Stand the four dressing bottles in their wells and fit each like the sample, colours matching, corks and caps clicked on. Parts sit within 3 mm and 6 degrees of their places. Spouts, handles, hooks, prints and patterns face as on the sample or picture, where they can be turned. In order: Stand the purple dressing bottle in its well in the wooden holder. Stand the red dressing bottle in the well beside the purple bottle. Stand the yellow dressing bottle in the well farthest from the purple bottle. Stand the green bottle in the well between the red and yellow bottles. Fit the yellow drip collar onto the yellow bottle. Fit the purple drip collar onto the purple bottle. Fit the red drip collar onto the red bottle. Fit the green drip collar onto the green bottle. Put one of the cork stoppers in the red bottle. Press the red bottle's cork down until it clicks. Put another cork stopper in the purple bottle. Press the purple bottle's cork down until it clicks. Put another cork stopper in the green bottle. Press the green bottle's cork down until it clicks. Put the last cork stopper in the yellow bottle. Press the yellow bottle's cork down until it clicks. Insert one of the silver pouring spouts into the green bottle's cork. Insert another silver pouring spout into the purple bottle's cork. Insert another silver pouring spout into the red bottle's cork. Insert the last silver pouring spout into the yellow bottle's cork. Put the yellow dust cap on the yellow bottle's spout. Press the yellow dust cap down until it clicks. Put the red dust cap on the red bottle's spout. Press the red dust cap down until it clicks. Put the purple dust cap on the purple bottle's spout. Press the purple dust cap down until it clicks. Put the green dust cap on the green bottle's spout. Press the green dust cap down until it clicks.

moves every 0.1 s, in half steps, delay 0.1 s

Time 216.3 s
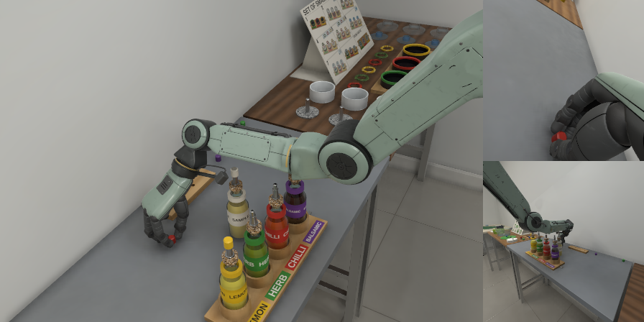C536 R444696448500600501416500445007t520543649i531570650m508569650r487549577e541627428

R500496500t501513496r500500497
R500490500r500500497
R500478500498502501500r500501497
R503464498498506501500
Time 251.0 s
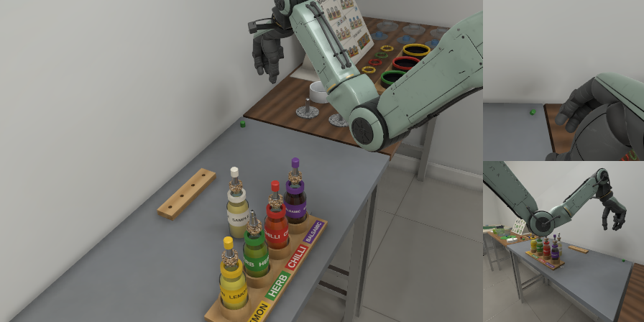C536 R507636540500600499471501596041t520526648i530586650m508586650r487549580e559625452

R463512584503528500500
R464514574503524500500
R464514567504520499500
R466512556504516499500
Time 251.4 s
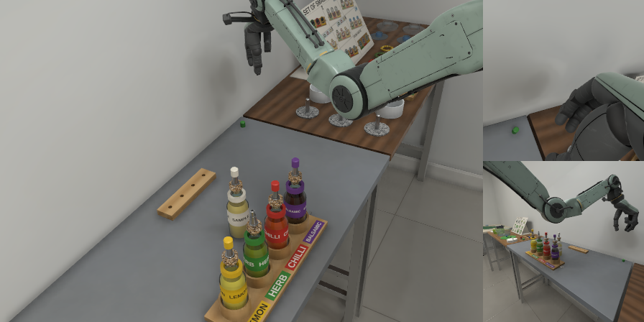C536 R499638559500600498493502600041t520526648i530586650m508586650r487549580e551612463

R468512549503514500500
R469514546503512500500
R473514541503510500500
R477516533503508500500
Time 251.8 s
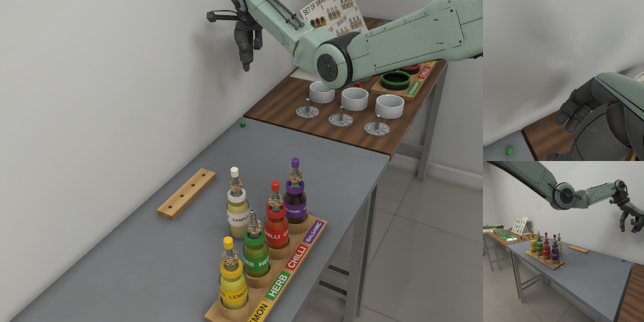C536 R493641571501600499504501600041t520526648i530586650m508586650r487549580e544598471

R484512519
R492506506501502502500
hold
R499500498
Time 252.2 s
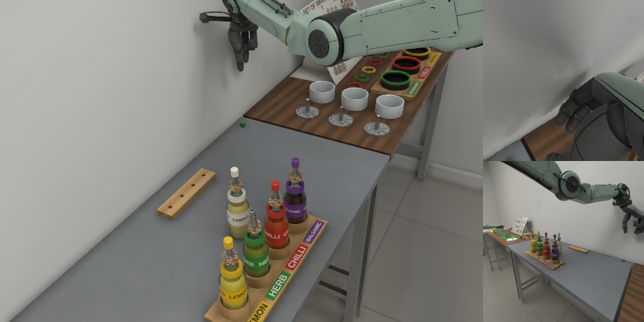C536 R489643576500600499509501600041t520526648i530586650m508586650r487549580e541589475

hold
hold
hold
hold
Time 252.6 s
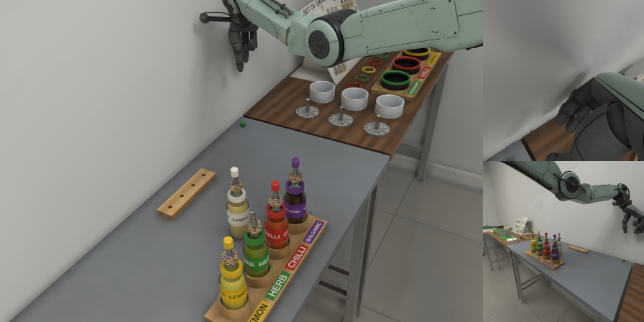C536 R489643576500600500509500600041t520526648i530586650m508586650r487549580e541589475

hold
R500502500
R500508500e499510498
R500518500e499522498
R499530498e499532498
R498540501e499538498
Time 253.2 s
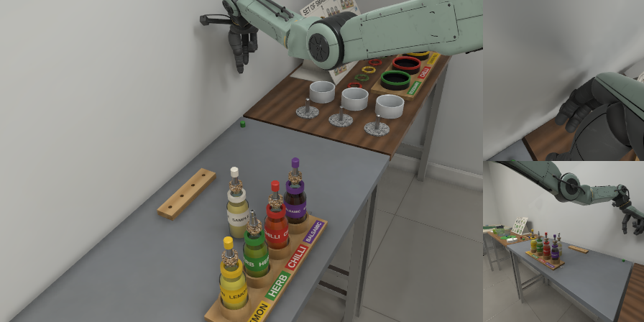C536 R489645575500600500509500600041t520526648i530586650m508586650r487549580e541591475

R500550500e500544500
R500554500e502546499
R500550500e502546499
R500546500e502546499
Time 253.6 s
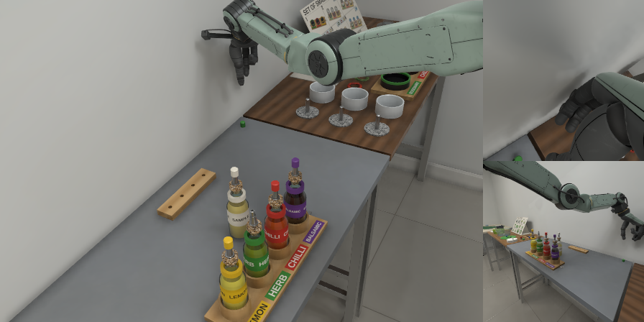C536 R489656575500600500509500600041t520526648i530586650m508586650r487549580e541601475

R500542500e502546499
R500544500e500546500
R500544500e500544500
R500542500e500546500
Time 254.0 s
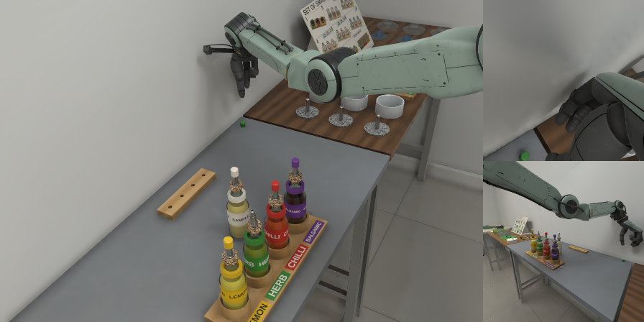C536 R489668575500600500509500600041t520526648i530586650m508586650r487549580e541613475

R500542500e502546499
R500544500e502546499
R500546500e500544500
R500544500e500544500
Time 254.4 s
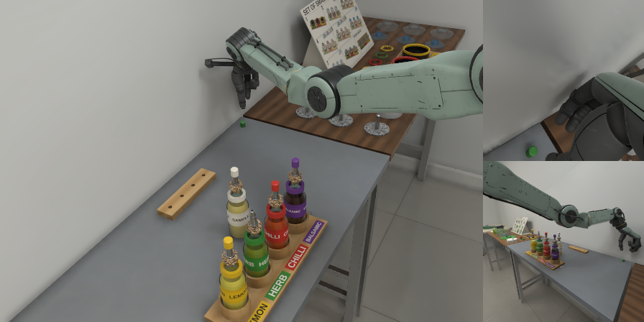C536 R489676576500600500509500600041t520526648i530586650m508586650r487549580e541621475

R500542500e500546497
R500538500e500546497
R500532500e500544500
R500520500e502528499
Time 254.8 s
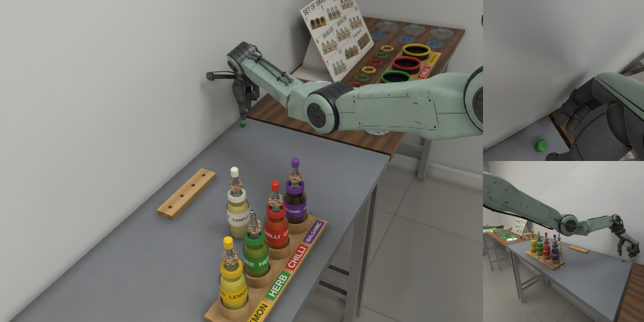C536 R489687575500600500509500600041t520526648i530586650m508586650r487549580e541633475

hold
hold
hold
hold
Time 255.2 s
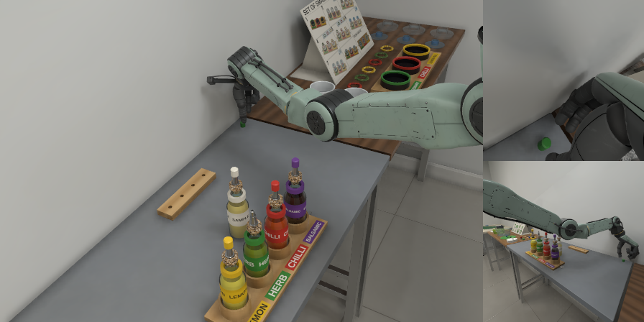C536 R489688576500600500509500600041t520526648i530586650m508586650r487549580e541634475

hold
R494510499t500503500i500496500m500496500
R492520499t500505500i500494500m500495500
R492524499i500494500m500495500
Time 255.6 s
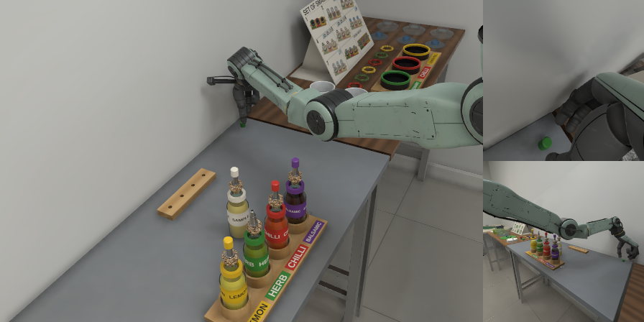C536 R489689575500600500509500600040t520526648i530585650m508585650r487549580e540634475

R493526500t500504500i500494500m500495500
R494524499t500503500i500494500m500495500
R497518500t500503500i500494500m500495500
R500512500t500504500i500494500m500495500
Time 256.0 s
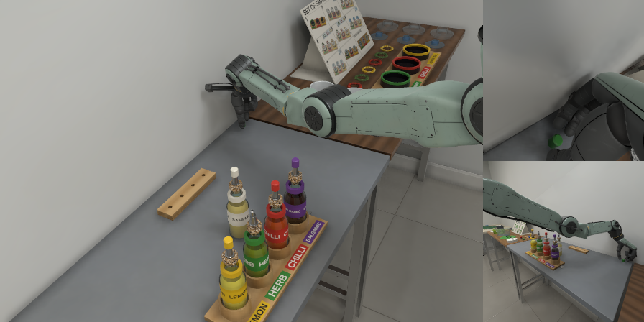C536 R487694575500600500509500600027t520531649i530577650m508579650r487549580e539631475

R500506500t500504500i500494500m500495500
Rt500504500i500494500m500495500
Rt500504500i500494500m500495500
Rt499504500i500493500m500495500
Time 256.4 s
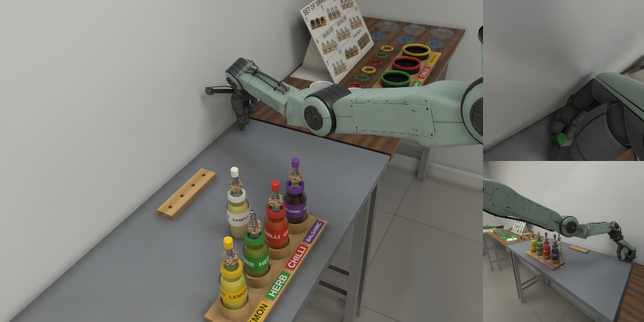C536 R487696575500600500509500600015t520536649i530569650m508572650r487549580e539631475

Rt499504500i500494499m500494500
Rt500499500i500498499m500494500
Rt501503499i500497499m500499499
Rt501509498i499495499m500498498r500500498
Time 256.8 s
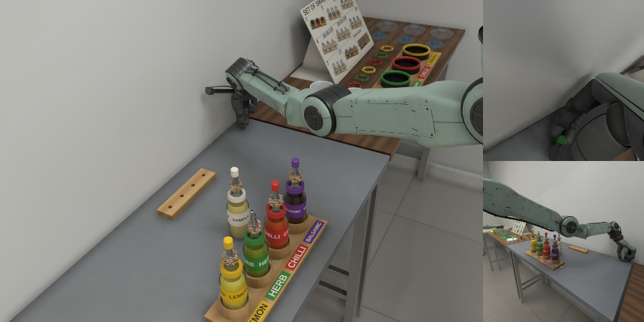C536 R487696575500600500509500600009t519537649i531564650m508567651r487549580e539631475

Rt501512497r500500496
Ri499495498m500497498
R500498500i499494498m499495498r500500496
R500494500r500500497
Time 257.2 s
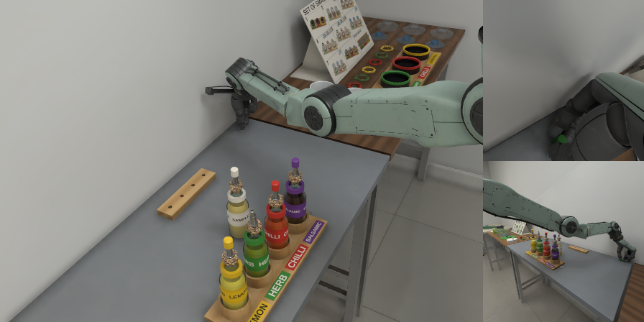C536 R487696575500600500509500600007t520539648i531564651m508567650r487549576e539631475

R500490500r500500497
R500490500m500495498r500501497
R500494500
Rr500501497
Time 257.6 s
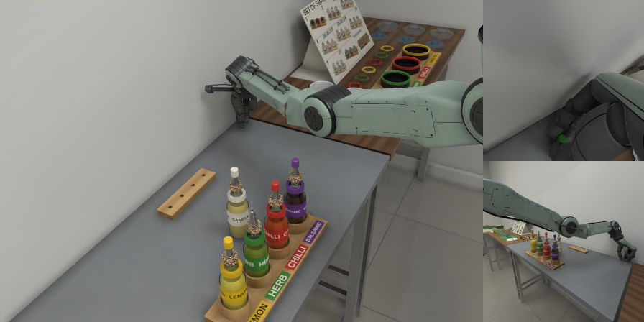C536 R487694575500600500509500600006t520540648i532563650m508567650r487549572e539632475

hold
Rr500501497
hold
R500494500
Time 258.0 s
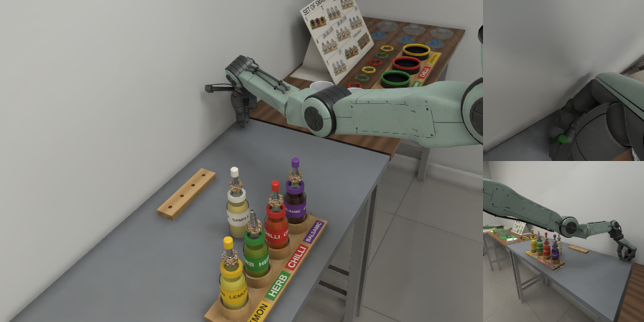C536 R487694575500600500509500600006t520540648i532563650m508567650r487550569e539632475

R500482500r500501499e500488497
R500470500e500474497
R500460500e500468497
R502458499e500470497
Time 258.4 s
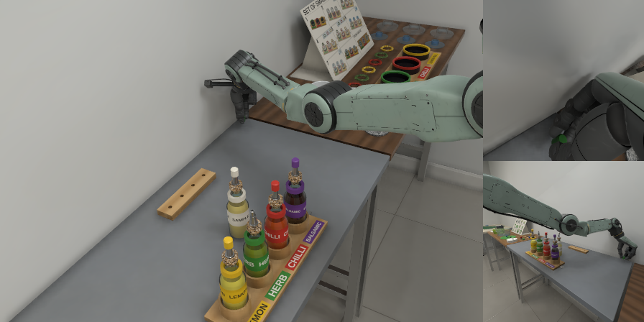C536 R487688575500600500509500600006t520540648i532563650m508567650r487551567e539627475

R500462500e500468497
R500468500e502466499
R500466500e500466497
R500466500e500466497
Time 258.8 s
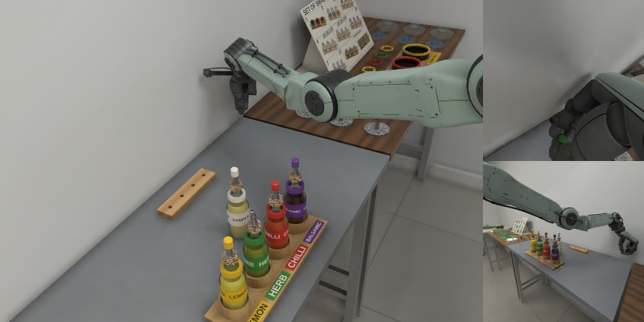C536 R487681575500600500509500600006t520540648i532563650m508567650r487552567e539622475

R499470498e499466498
R500470500e500466497
R500466500e502466499
R500464500e502466499
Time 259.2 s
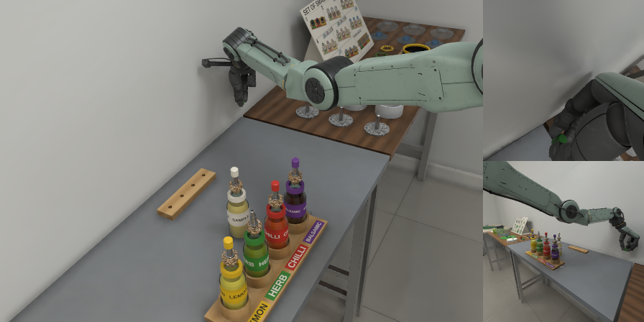C536 R487674575500600500509500600006t520540648i532563650m508567650r487552567e539614475

R500466500e500466497
R500466500e502466499
R500466500e502466499
R500466500e500466497
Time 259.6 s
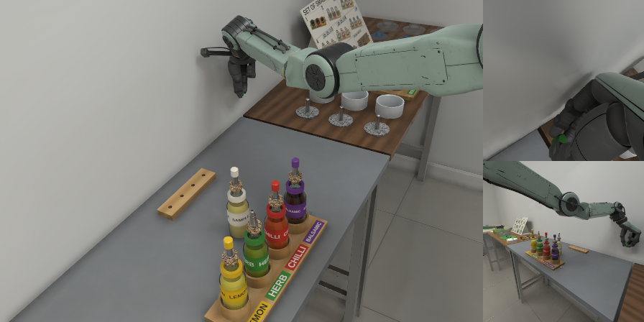C536 R487665575500600500509500600006t520540648i532563650m508567650r487552567e539605475

R500468500e500466497
R500468500e500468497
R500470500e500470497
R500470500e500470497
